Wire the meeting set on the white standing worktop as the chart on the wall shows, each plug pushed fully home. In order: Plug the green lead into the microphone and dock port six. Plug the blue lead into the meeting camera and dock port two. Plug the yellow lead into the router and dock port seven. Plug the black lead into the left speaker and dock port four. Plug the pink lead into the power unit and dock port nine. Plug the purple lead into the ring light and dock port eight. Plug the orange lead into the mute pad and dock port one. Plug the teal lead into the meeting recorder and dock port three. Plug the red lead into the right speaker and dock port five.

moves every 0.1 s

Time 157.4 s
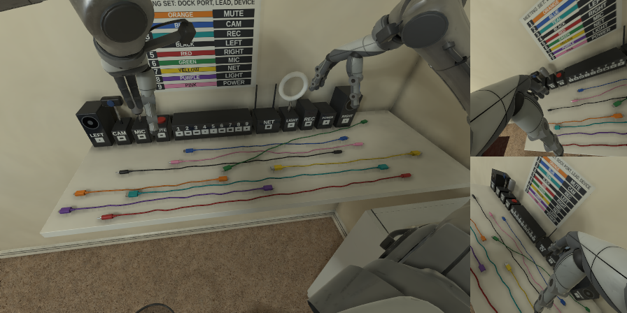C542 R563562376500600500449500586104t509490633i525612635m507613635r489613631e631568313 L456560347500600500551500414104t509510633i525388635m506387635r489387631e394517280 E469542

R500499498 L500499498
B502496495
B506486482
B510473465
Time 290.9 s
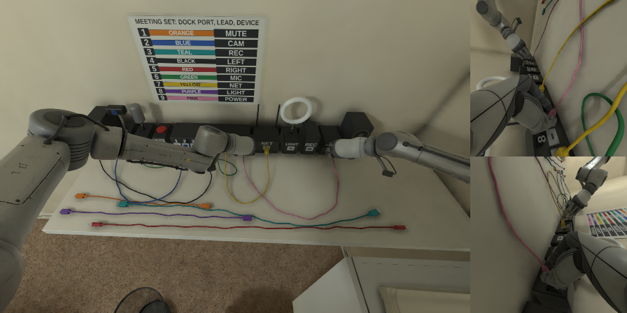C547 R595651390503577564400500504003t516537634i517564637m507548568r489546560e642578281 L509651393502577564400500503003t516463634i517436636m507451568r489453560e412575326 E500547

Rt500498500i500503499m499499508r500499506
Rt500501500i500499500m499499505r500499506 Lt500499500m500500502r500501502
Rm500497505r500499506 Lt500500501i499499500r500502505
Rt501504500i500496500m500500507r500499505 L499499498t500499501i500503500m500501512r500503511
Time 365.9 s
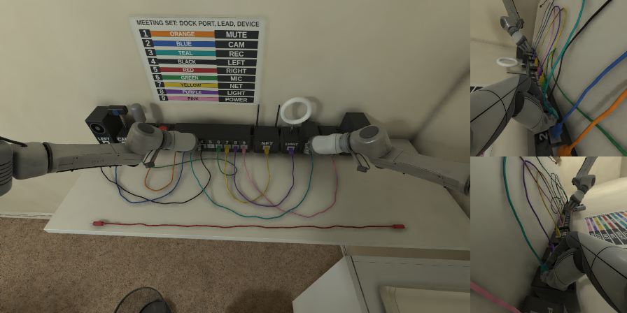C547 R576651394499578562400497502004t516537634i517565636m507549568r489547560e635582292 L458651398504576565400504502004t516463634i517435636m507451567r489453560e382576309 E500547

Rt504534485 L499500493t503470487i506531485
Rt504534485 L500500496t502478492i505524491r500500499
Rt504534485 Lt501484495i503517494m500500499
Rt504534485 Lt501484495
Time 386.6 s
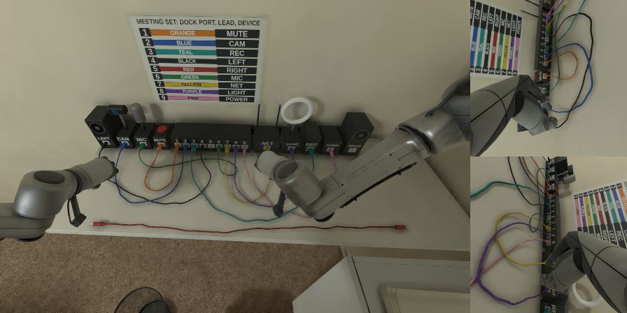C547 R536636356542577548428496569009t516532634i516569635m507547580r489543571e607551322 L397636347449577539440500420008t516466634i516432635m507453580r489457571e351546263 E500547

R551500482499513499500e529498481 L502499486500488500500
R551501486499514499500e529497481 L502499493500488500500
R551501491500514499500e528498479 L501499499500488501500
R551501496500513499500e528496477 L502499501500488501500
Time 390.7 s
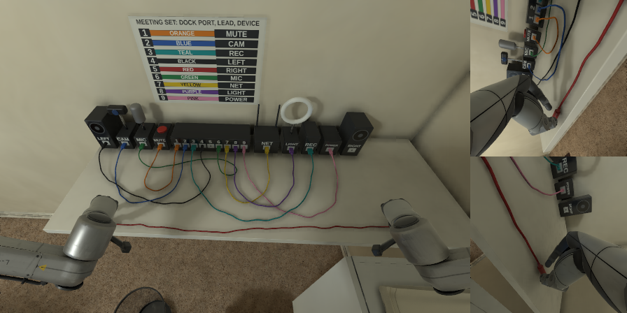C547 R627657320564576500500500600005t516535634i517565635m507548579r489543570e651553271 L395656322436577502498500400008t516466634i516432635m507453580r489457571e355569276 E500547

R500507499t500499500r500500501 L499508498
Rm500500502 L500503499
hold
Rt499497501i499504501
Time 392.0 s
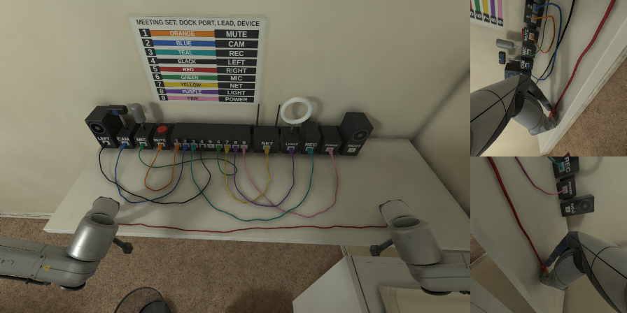C547 R627658321564577500500500600008t516534635i516569636m507547581r489543571e654562261 L396658323436577501498500400007t516467634i516433636m507453580r489457571e356570277 E500547

Rt500500501i500501500e503516482 Li500501500
Rt501505500i501496500 Lt501496500i501505500
Rt501507500i501494500e500508494
Rt501508499 L499502499t501496500i501507499
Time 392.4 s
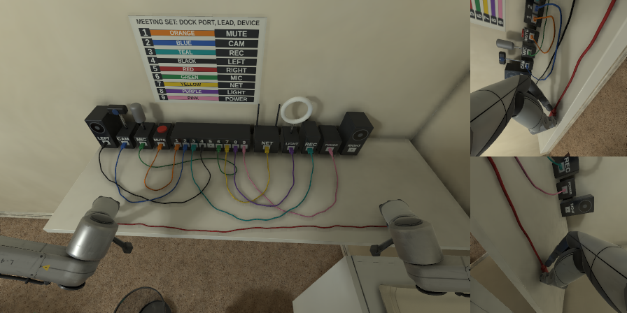C547 R627657321564577500500500600007t516535636i516568636m507547581r489543571e654566257 L396657323436577502498500400004t516464634i517434636m507453580r489457571e356570277 E500547

Rt502509499i501492499 Lt501496500i501508499
Rt502510499i501491499 Li501508499
Rt502510499 Lt500499500i501508499
Rt501508498i500497499m500500499 Lt500497499i501507498
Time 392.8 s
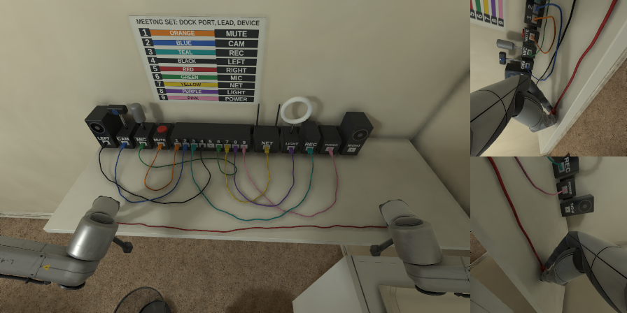C547 R627657321564577500500500600001t516537636i517561636m507547581r489543571e655566256 L396657323436577502498500400001t517462634i517437637m507453580r489457571e356570277 E500547

Rt501512496i501493497m500500498r500500499 Lt501492498i502512496m500500497r500500498
Rt502517494i502488495m500500496r500500497 Lt501487496i503516494r500500497
Rt502519493i502487495 Lt501488496m500500496r500500497
Rt502520494m500500497r500500497 Lt501487496i503517494m500500497r500500497
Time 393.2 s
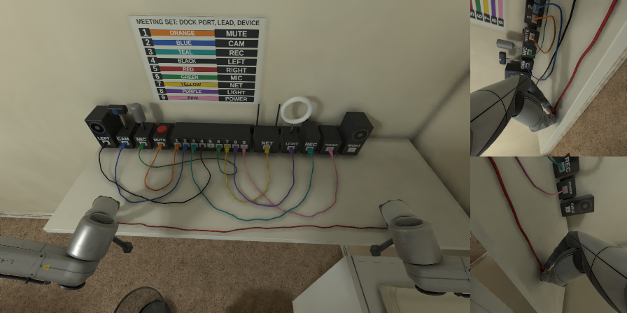C547 R627657321564577500500500600000t516537636i517560635m507547577r489543569e655566256 L396657323436577502498500400000t517460634i517438636m507453577r489457569e356570277 E500547

Rt502520494m500500497r500500497 Lt501488496m500500497r500500497
R501501500t502520494m500500497r500500497 L500500498t501488496m500500497r500500497
R501498500t502520494m500500497r500500497 L500497498t501488496m500500497r500499497
R499490500t502519494m500500497r500501497 L501489498t501488496m500500497r500499497
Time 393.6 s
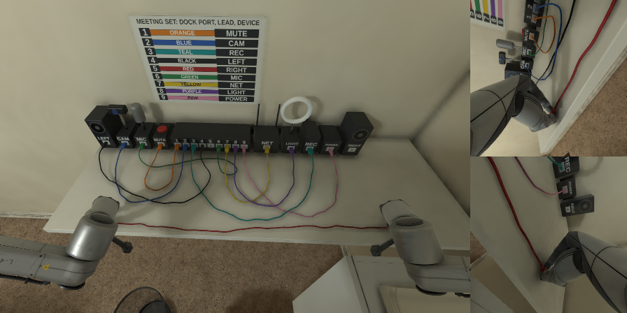C547 R627657321564577500500500600000t516538636i517560635m507547574r489543565e655566256 L396657323436577501498500400000t517461634i517439636m507453573r489456565e356570276 E500547

R497481500t502517495i502488496m500500497r500501497 L504480499500501500500t501490497i502513496m500500497r500499497
R495477503500498500500t501512496i501491497m500500497r500501497 L507477507500502500500t500494498i501508497m500500497r500499497
R495479508500495500500t501510497i501493498m500500497r500501498 L511479518500504500500m500499498r500499499
R496482512500494500500t501509497m500500499r500501500 L514482527500505500500
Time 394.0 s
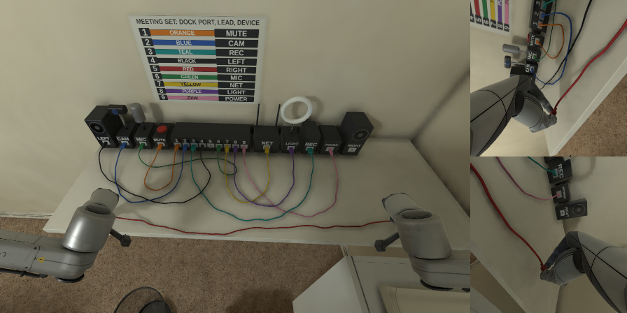C547 R626650322564577501498500600000t517539635i517562636m507548571r489545562e655561255 L398650325436577502496500400000t517462634i517439636m507452570r489455561e356566277 E500547

R496484514500494500500t501509498 L515483530500506500500t501492498i501507498m500500501r500500501e507490517
R496486514501490500500t501509497m500500501 L519487529500510500500t501492498r500500501e508492517
R496490512501486500500 L526491525501515500500e508495516
R497494511500483500500t501510497i502490497r500500501 L531495521501518500500t501492498i502509497
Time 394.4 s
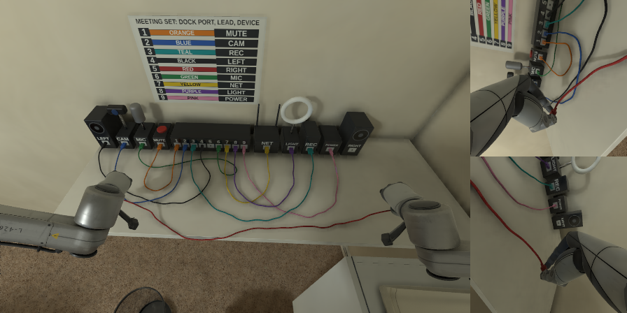C547 R624645328564577509486500599000t517539635i517562636m507548570r489546562e655556254 L405644337436577510484499401000t517461634i517438636m507452571r489455562e359563283 E500547

R497496513500482500500t501511497i502489496 L531496518501519500500t501491498i502511497m500500499
R498497516501481500500t501513497i502487496m500501499r500501499 L531498515500519499500t501489497i502512496r500499499
R498497518501481501500t501514496i502487495m500501498r500501498 L530498513500519499500t502488496i502513496m500499498r500499498
R498498519500482501500t501516495i502486495 L530498509500519499500t502486495i502514495
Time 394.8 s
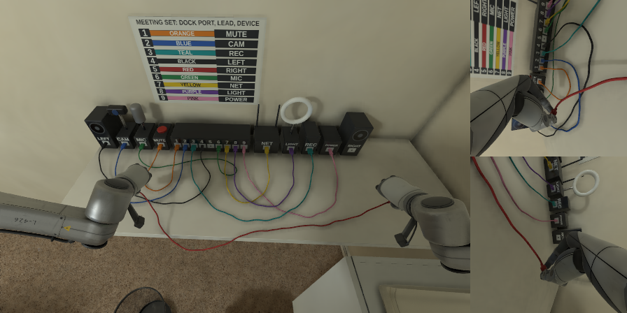C547 R622643336559576527458500591000t517539635i517562636m507548570r489546562e656551252 L420643346442576528456499410000t517461635i518439636m507452570r489454562e361564288 E500547

R498498520500482501500t501516494i502484494m500500498 L530498507500520499500t502486495i502515495m500500498e504497507
R498497521500481500500t501516495i502485495r500500499 L529498506500519499500t502486496m500500499e506496509
R498497520500481501500t501516495 L529498505500519499500t502487496e505496508
R498498520500482501500t501516495 L529498510501519499500t502487496e505497508
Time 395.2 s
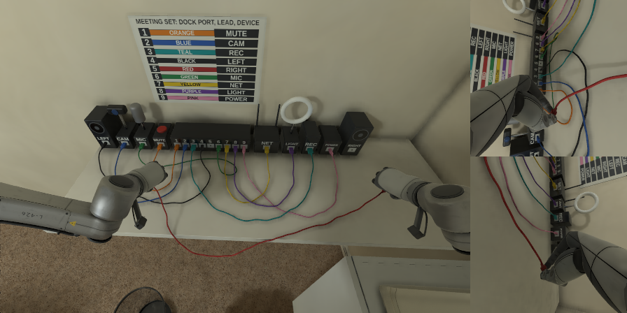C547 R621642345550577541436500577000t517540635i517562636m507549568r489546560e655549252 L433642350452576543433499425000t517461634i517439636m507451568r489454561e363562292 E500547

R498499520501482501500t501516495 L530499516500519499500e508496512
R498499521501481501500t501516495 L530499521500519499500
R498499521500481500500t501516495 L529499522500519499500
R498499521499481500500t501516495 L529498522500520499500
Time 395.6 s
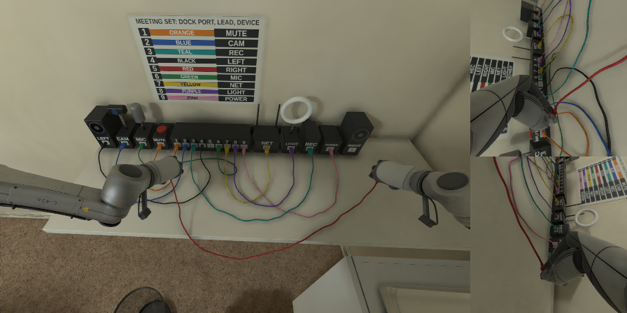C547 R620642355537576553418500558000t517540635i517562636m507549568r489546560e655553252 L446642359465576554416500446000t517461634i517439636m507451568r489454561e367561297 E500547

R498499520499482500500t501516495 L529498522500519499500
R500499520500483500500t501516495 L530499523500519499500
R500499521500483501500t501516495e495544502 L529499523500519499500
R499500521500482501500t501516495e492541511 L529499523500520499500
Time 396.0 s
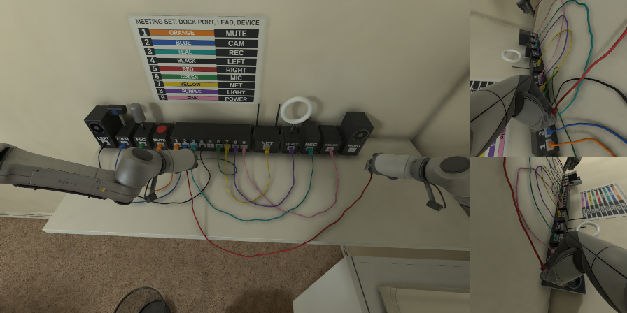C547 R619642364523577560406500535000t517540635i517562636m507549568r489546560e655568252 L459642369481577561405500470000t517461634i517439636m507451568r489454561e373560304 E500547

R499500522500482500500t501516495i503485494e490534519 L529499523500519499500
R498503526501483500500t501515495e487530528 L528502526500518499500
R498507530501484500500t501516495e483529536 L526507530500517500500
R497511529500488500500t501516495 L519511530500514500500
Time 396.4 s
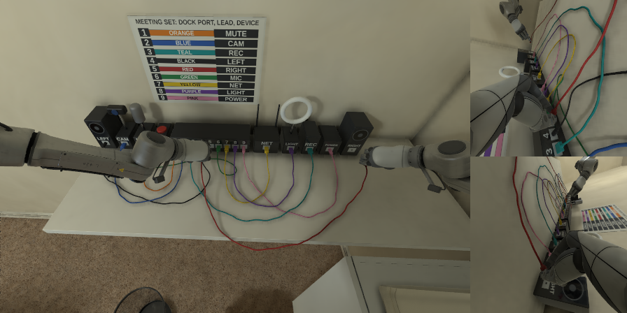C547 R618644375506576564401499511000t517539635i518562636m507549568r489546560e649582261 L471643380497577564400499496000t517461634i517439636m507451568r489454561e381561311 E500547

R498512525500493500500t501516495 L512514526500508499500
R498511517t501515495i502486495 L504514518500503499500
R499508511500499499500t500511497i501490497 L500511512
R499505506t500509497i500491497 L499506507i502513495
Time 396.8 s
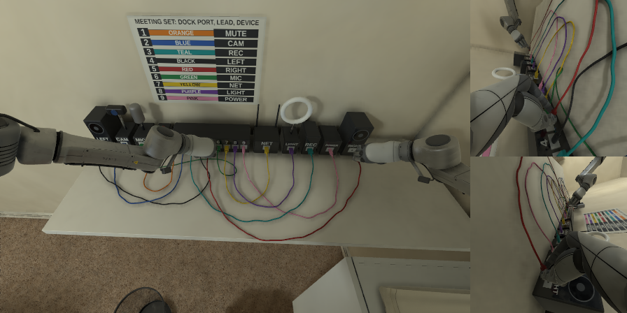C547 R617649383502577564400499503000t517539635i518562636m507549568r489546560e644588270 L475649389502577564400500503000t517461634i517439636m507451568r489454561e387567314 E500547

R500504505t500508497m500500502r500500501 L500505505t502491497i502509497
Rt500508498i501491497r500499502 L499503503t502493498i501507498m500500501
R499501501t500509498m500499503 L499501501m500501502r500501501
Rt500509498r500499502 Lr500501502
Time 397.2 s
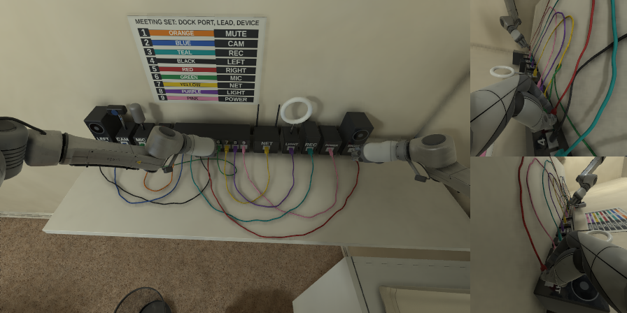C547 R617651385502577564400500504000t516539635i517562636m507548570r489546562e643589272 L475651391502577564400500503000t517461634i517438637m507452569r489454561e388569315 E500547

Rt500509497 Lm500501502
Rt500509497
Rt500509497
Rt500509497
